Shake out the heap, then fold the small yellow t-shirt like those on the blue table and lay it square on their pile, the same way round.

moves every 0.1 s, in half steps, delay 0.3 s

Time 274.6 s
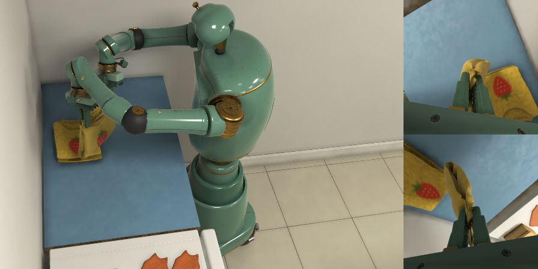C548 R444844586502591459590480460008e464827669 L428844558508595471411520541008e475796522

R507498473500494500500 L513498470500494500500 B500499484
R509498469500494502500 L516498466500492500500 B500499482
R508498467500492502500 L515500462500492500500 B500500481
R508498465500492500500 L515500460500492500500 B501500479
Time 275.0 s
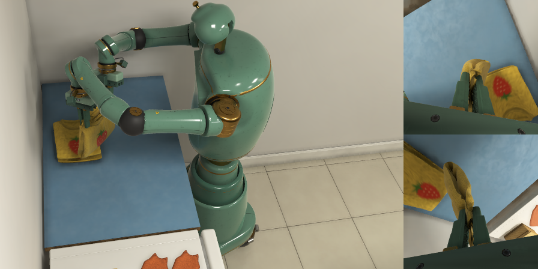C548 R443844586503591459590480461008e466826668 L428844558508595471411520542008e473796520

R508498463500492500500 L518498456500492500500 B501500478
R508500463500492500500 L519498459498490500500 B500500477
R508498463500490500500e501504460 L519498457498490500500 B500500476
R511498461500490500500e501504460 L520498455500490500500 B501500476
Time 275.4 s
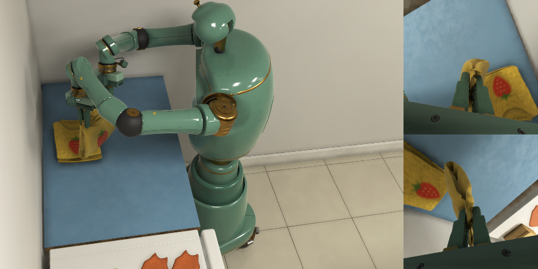C548 R444843586502591459590480461008e469825667 L428844557507596471411519542008e471795517

R509500459500492500500 L518500454500490498500 B501500476
R507500459500492502500 L518500454500492498500 B500499475
R511498459500490502500 L520498455500492500500 B500499475
R513496462498490500500 L522496455500490500500 B501500476
